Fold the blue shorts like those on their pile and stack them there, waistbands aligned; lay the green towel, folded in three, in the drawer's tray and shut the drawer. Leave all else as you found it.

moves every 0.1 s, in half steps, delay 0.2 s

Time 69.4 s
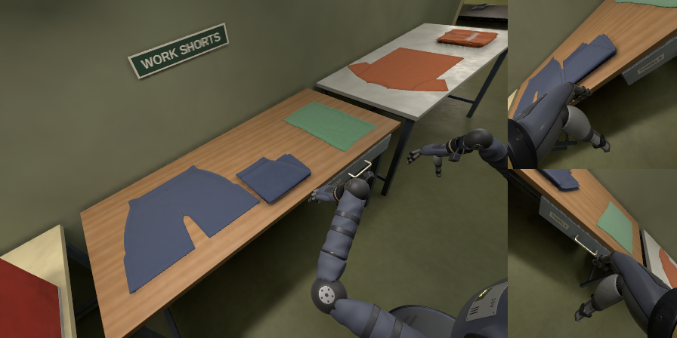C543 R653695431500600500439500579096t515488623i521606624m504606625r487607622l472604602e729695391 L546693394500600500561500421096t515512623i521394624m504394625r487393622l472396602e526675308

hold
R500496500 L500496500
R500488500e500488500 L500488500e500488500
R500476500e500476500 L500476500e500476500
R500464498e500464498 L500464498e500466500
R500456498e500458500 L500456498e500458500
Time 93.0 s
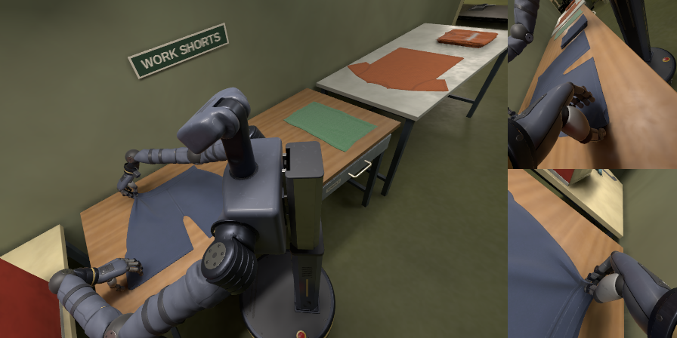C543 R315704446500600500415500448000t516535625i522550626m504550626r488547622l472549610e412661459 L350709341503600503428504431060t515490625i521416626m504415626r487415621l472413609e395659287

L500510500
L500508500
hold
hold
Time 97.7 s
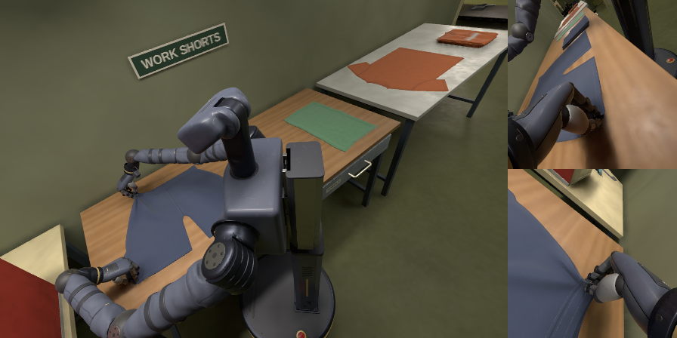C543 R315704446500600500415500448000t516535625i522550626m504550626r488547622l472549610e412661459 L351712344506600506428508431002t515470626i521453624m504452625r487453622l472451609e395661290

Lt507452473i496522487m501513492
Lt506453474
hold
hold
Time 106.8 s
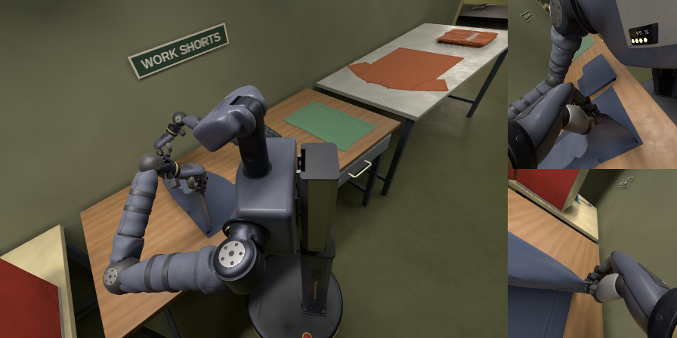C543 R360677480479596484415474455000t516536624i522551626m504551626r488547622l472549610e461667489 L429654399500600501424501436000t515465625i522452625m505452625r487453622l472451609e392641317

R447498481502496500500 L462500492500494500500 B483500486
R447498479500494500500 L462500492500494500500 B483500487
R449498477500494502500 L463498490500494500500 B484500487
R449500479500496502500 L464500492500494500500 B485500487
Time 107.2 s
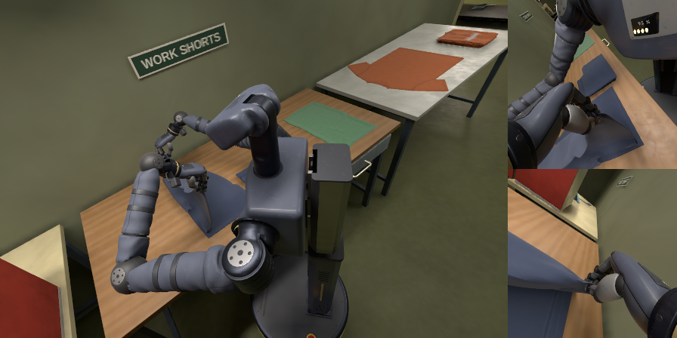C543 R361677481479596484415474455000t516536624i522551626m504551626r488547622l472549610e461665485 L430654399500600501423501436000t515465625i522452625m505452625r487453622l472451609e397641317

R451500481500496500500 L466500492 B485500487
R453498481500496500500 L468500492500496502500e499494486 B486500488
R457498479502496500500 L470498492500494502500e499494486 B487500490
R461498480502496502500 L475498490500494500500e499494484 B489500491
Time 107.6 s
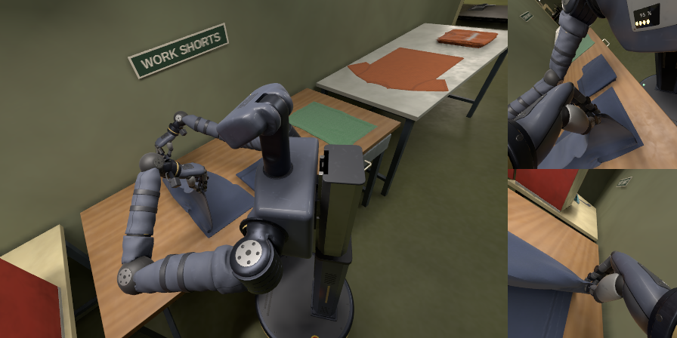C543 R361677481479596484415474455000t516536624i522551626m504551626r488547622l472549610e461660479 L430654399500600501423501436000t515465625i522452625m505452625r487453622l472451609e402641316

R463500480500496502500 L477500491 B490500492
R469500484500496500500 L478500493500496500500 B492500493
R475500486 L484500495 B494500495
R481498487500498500500 L488500493 B495500497
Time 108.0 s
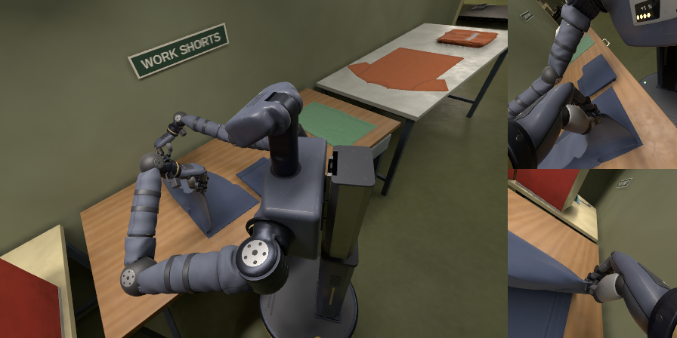C543 R360677480478596484415473454000t516536624i522551626m504551626r488547622l472549610e461655474 L430654399500600501424500435000t515465625i522452625m505452625r487453622l472451609e405640315

R485500487500498500500 L492500494500498500500 B497500498
R491498489 L494498494
R494500494502498500500 L498498494500498500500
R496502496 L498500496
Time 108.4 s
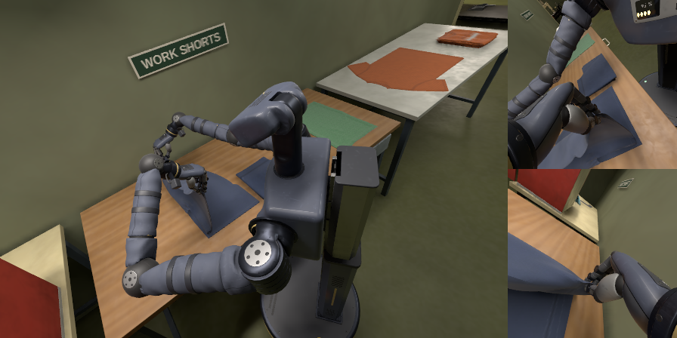C543 R359677478479596484415474454000t516536624i522551626m504551626r488547622l472549610e460651471 L430654398500600501424500435000t515465625i522452625m505452625r487453622l472451609e406640314

R496500496
hold
hold
hold
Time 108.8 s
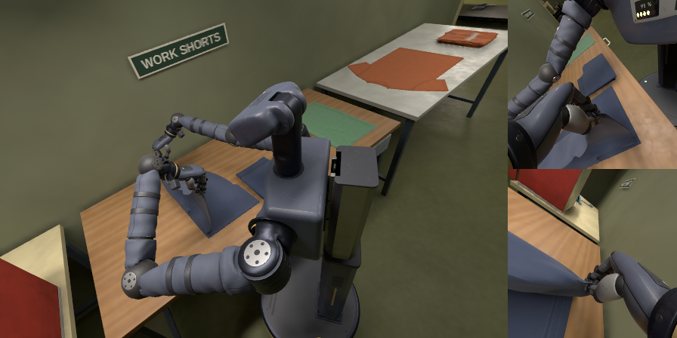C543 R358677477479596484416474453000t516536624i522551626m504551626r488547622l472549610e459651470 L429654397500600501425500434000t515465625i522452625m505452626r487453622l472451609e406641313

hold
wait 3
R508502504 L511504509
R515506511 L525510518
R521508517498500502500 L532514526
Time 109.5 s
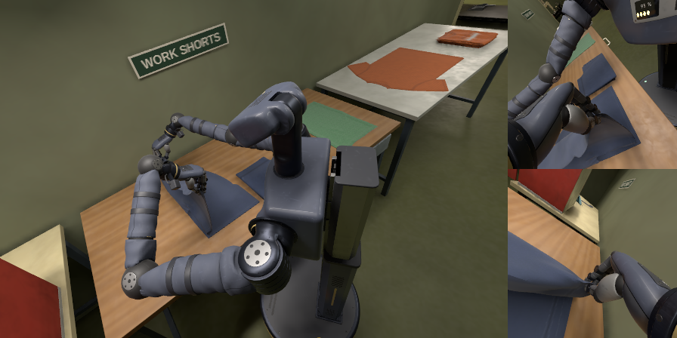C543 R358677477479596484416474453000t516536624i522551626m504551626r488547622l472549610e459651470 L429654397500600501425500434000t515465625i522452625m505452625r487453622l472451609e406641313

R523510519 L536516528500500502500
R523512517498500504500 L538520528
R523514517 L538524528
R523514519496502502500 L540528530498500500500
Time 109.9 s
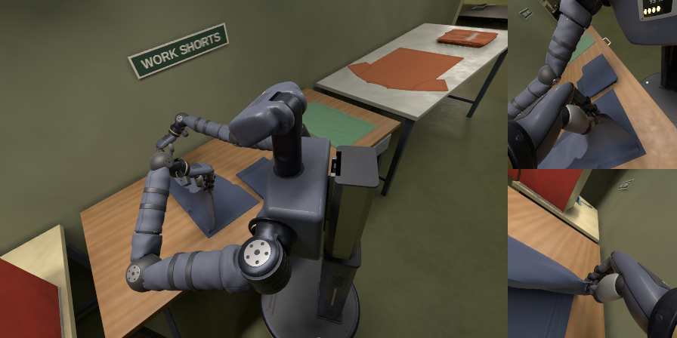C543 R362679480478596483416473453000t516536624i522551626m504551626r488547622l472549610e462654473 L436657403499600500425500434000t515465625i522452625m505452626r487453622l472451609e407642318

R525516520496502502500 L542530533
R527520520498500504500 L542534533500500502500
R525522518498500504500 L542536533
R525524520498500504500 L540540530500502502500
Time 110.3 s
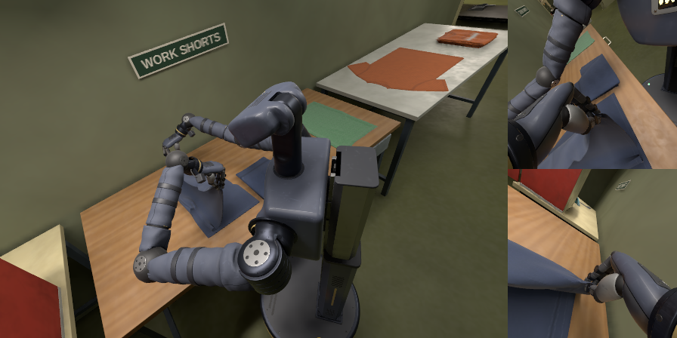C543 R367683484476595481416470455000t516536624i522551626m504551626r488547622l472549610e467659475 L445663409499600499425499434000t515465625i522452625m505452626r487453622l472451609e408644324

R523526517496500502500 L540544528
R523528517496502502500 L538548528
R521530515498502504500 L536550526500500500500
R519530513498500504500 L531550522
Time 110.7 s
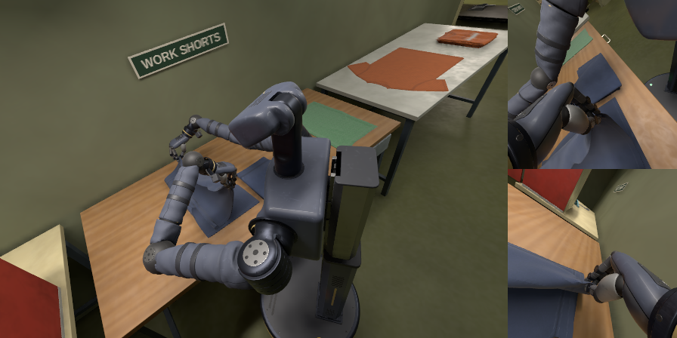C543 R372688488474594479417467455000t516536624i522551626m504551626r488547622l472549610e472663477 L453673416498600499424498435000t515465625i522452625m505452626r487453622l472451609e410648331

R517528511498500502500 L529548520500500502500
R515528511498500502500 L525550516e511516517
R513528509498500504500 L521548515500502502500
R511528509 L517546513
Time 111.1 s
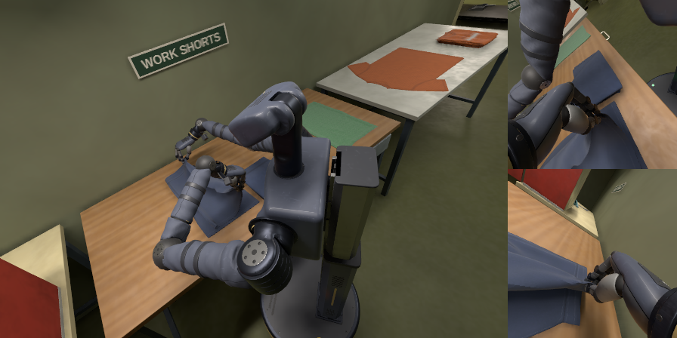C543 R376695491472593478417465456000t516536624i522551626m504551626r488547622l472549610e477667478 L460683421497600499424497435000t515465625i522452625m505452626r487453622l472451609e413654336

R510528507498502502500 L515544511500500500500
R508524504 L514540507
R506520504498500502500 L512534505
R504512502 L506520504
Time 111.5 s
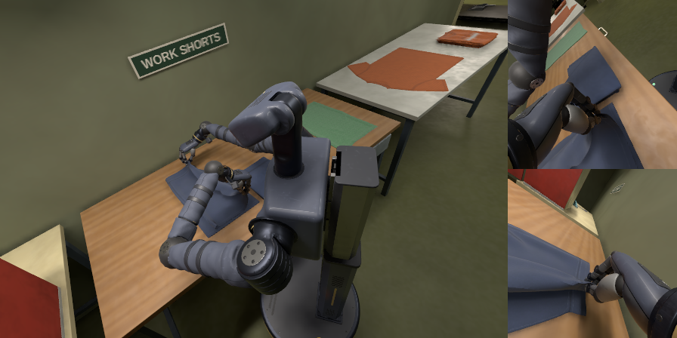C543 R379701493470592477418462458000t516536624i522551626m504551626r488547622l472549610e479670478 L463693423497600498424496435000t515465625i522452625m505452626r487453622l472451609e416658339

hold
hold
L500500498
hold
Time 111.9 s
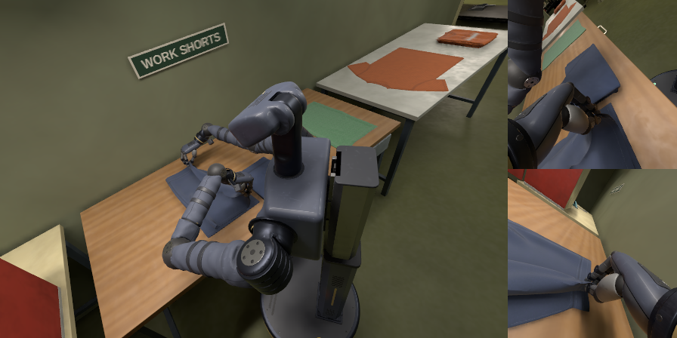C543 R379703493469592476418461458000t516536624i522551626m504551626r488547622l472549610e479671477 L465697424497600498424496435000t515465625i522452625m505452626r487453622l472451609e417660339

hold
hold
hold
R500498498
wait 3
R500500500 L502500500498500502500
R502504500496500506500 L506508500494500506500e499484514
R504510502489502511500 L508520500491502511500e499476522
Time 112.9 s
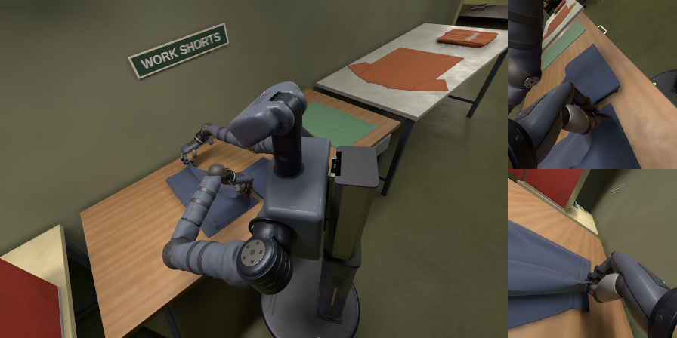C543 R379703493469592476418461458000t516536624i522551626m504551626r488547622l472549610e479671477 L465697424497600498424496435000t515465625i522452625m505452626r487453622l472451609e417660339

R508518502485504515500 L510528501487502517500e502476530
R508520502485504515500 L512530501485500519500
R508520500485502517500 L514532503485500519500
R508520500485502517500 L514532501485500519500m501514492
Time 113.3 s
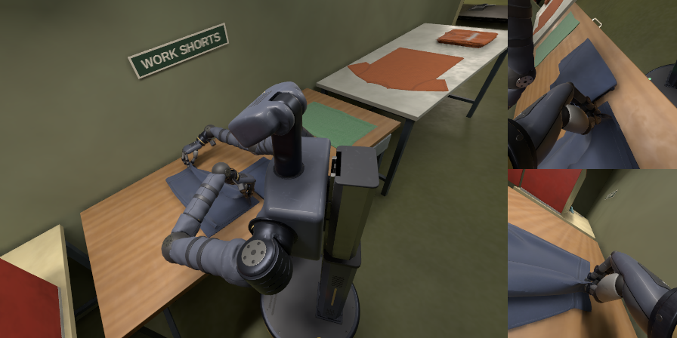C543 R380704493463588471420453461000t516536624i522551626m504551626r488547622l472549610e481674476 L466701424489599492424486436000t515465625i522452625m505452626r487453622l472451609e417656343

R508518500485502515500 L512530499487500517500
R506514500489502513500 L510524501489500513500e518506527
R502508500494502508500 L506514500494502508500i496525486e513510515
hold
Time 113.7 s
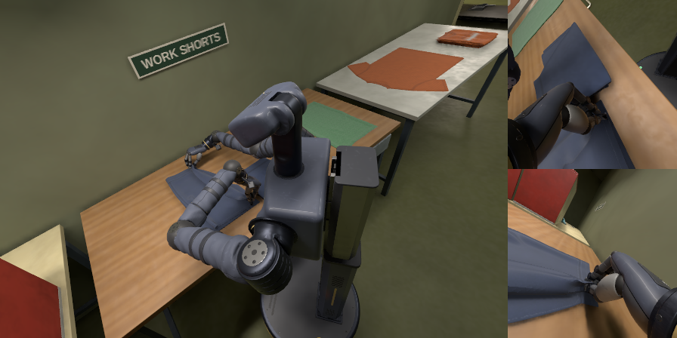C543 R381708493452579462426440469000t516537624i522551626m504551627r488547622l472549610e482677474 L468707424476595481427469439000t515465624i522451625m504452626r487453622l472451609e421654352

hold
hold
hold
Rt504536481i497479489m501490493r500503500l499503500 Lt505463481i497519490m501508494r500496500l499497501
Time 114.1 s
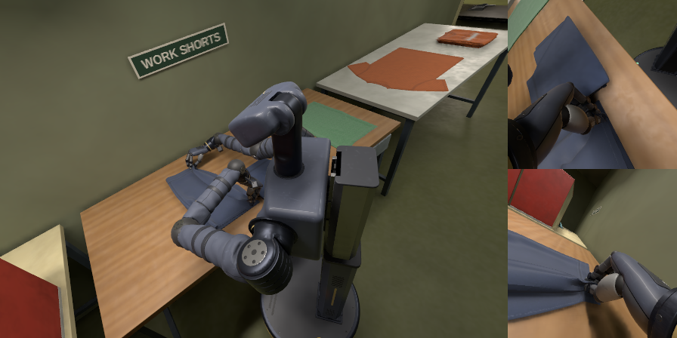C543 R381709493449576461428437471000t516537624i522551626m504551627r488547622l472549610e482678473 L468709424472594479428465440000t515465624i521451625m504452626r487453622l472451609e422655354

Rt501514493i499497497m500504497r499511501l498513501 Lt502485493i499500498m500493499r500488501l498489501
Rt499491500i499516500m501517499r499520500l499521501 Lt500507499i500482500m500482500r499479501l499477501
Rt499483501i499518500r500520499l501520500 Lt500515501i499478500m501479501r500478501l501482500
Rt500480502i499519499m501515500r501513499l502511499 Lt500520502i499479500m501486500r501487499
Rt500489501i500508499m500507500r501507500l501505499 Lt500510501i500491500m501484500r501495499l502495499
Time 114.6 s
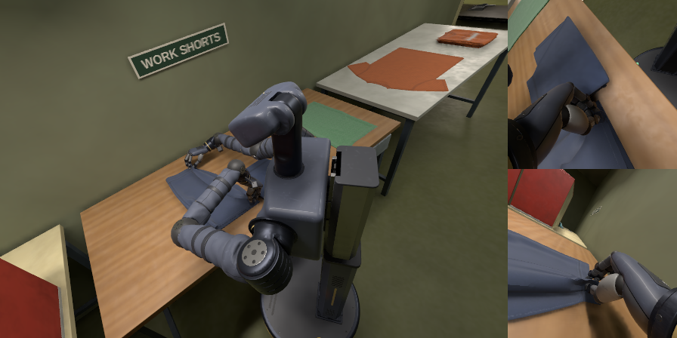C543 R381709493449577461428437471005t515538623i522557626m503559625r487558623l470562611e482678473 L468709424472594479428465440003t515462622i521445625m503444625r487441623l470439611e422655354

Rt500497500m500503500 Lt500502500i500499500m502487500
R502502500t500498500i500499500r500501500 Lm501488500
Lm501492500
hold
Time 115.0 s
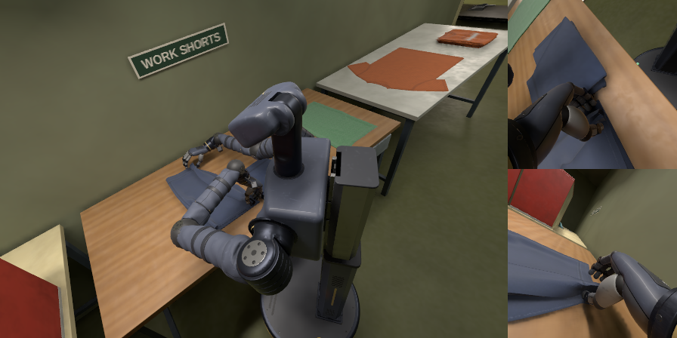C543 R381709493449576461428437471035t515522624i521573625m504572625r488572622l472574610e481678473 L468709424473594479428466440037t515479624i521427625m504428624r488428622l473427610e422655353

Lm500495501
Lm499496502
Rt500497500
Lm499498502
R502500502 L502502502
R502498502t500497501 L504500504m499500501
R504496504 L504498504m499500500
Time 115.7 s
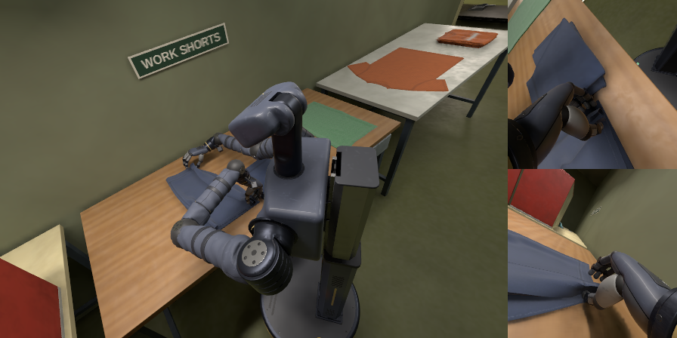C543 R381709493449576461428437471035t515522624i521572625m504572625r488572622l472574610e482678473 L468709424473594479428466440037t515478624i521428625m504424626r488428622l473426610e422655353

R504494504 L504496504m499500500
R504494504 L504494504
R504494502t500499500 L506494504
Rt500501500 Lm501500500
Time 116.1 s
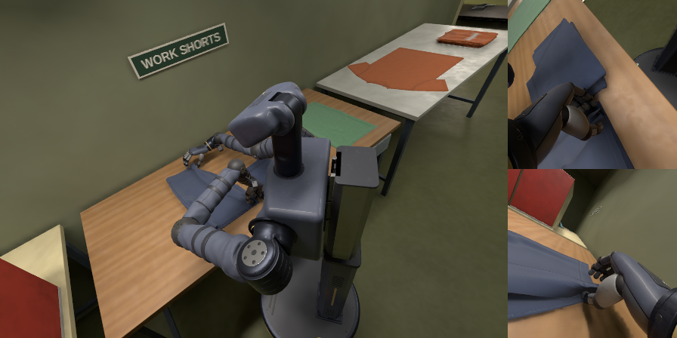C543 R382708494449577461428437471037t515521625i521572625m504572625r488572622l472574610e482678474 L469708424473594479428465440036t515478624i521428625m504426626r488428622l473426610e422655354

R502498500t500502500
hold
Lm500500499
hold
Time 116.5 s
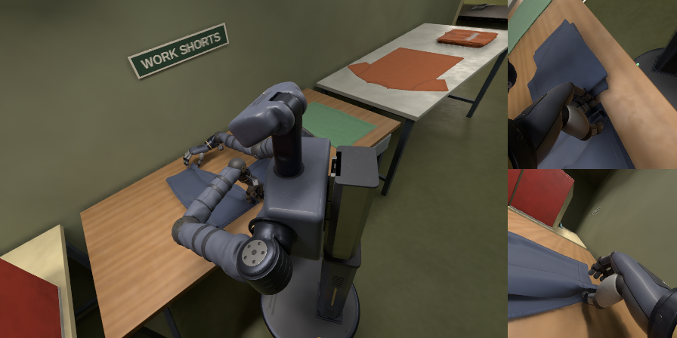C543 R382708494449577461428437471036t515521625i521572625m504572625r488572622l472574610e483678474 L469708425473594479428465440036t515478624i521428625m504427626r488428622l473426610e423655355

R502488500502500496500 L498480498502498498500
R506470498505502490500 L496454496506494494500
R510456499507502486500 L490440493508492492500
R512450499509504485500 L487438491510490493500m500501500e476476472
R514450497509506485500 L485444489510484493500e470460468
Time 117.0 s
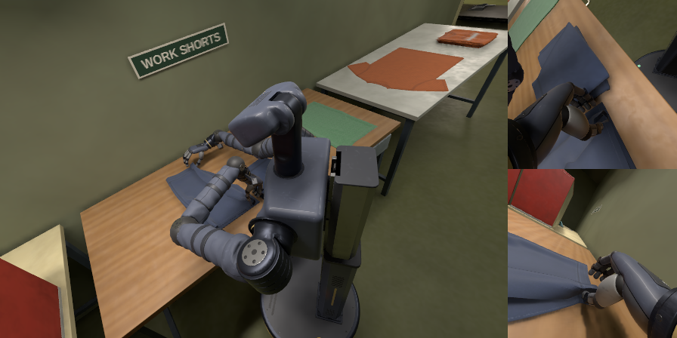C543 R383705494451579462426440470036t515522625i521572625m504572625r488572622l472574610e485678475 L469703424475595480428468438036t515478624i521428625m504427625r488428622l473426610e421654354

R516452497509508483500e534486528 L481454487508476494500e472458468
R520454495509510483500 L473458486506470496500e474460466
R524456493507514482500 L467458486508466496500e474468458
R529458490507516482500 L459460486508466496500e477476455
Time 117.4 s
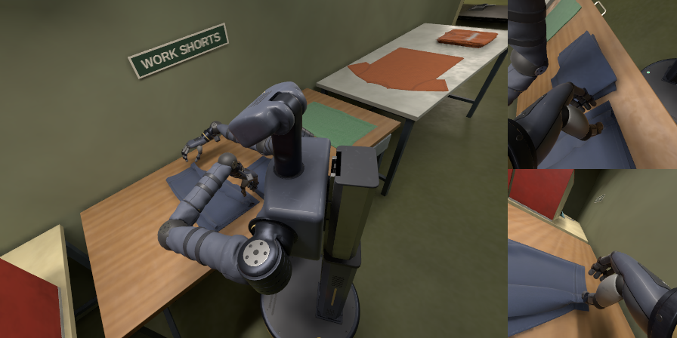C543 R386695494460586469418451470036t515522625i521572625m504572625r488572622l472574610e491677480 L466691422481597485435476428035t515478624i521428625m504428625r488428622l473426610e416647347

R531456490507518482500 L451460483508466496500
R533458488507520482500 L443462483508464496500
R535458486507520482500 L435466480508464496500
R537460484507518482500 L427470480508464496500
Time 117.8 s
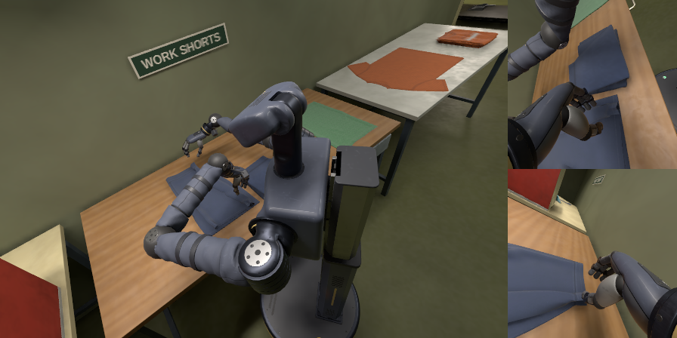C543 R391687493468592478410463476036t515522625i521572625m504572625r488572622l472574610e499673486 L459684420487598486451482415035t515478624i521428625m504428625r488428622l473426610e411641338

R539464482507518482500 L421472479508466496500
R541468482507518482500 L417474479508466496500
R541472480507518482500 L413478479508466496500
R541476480505518482500 L411484477506468498500
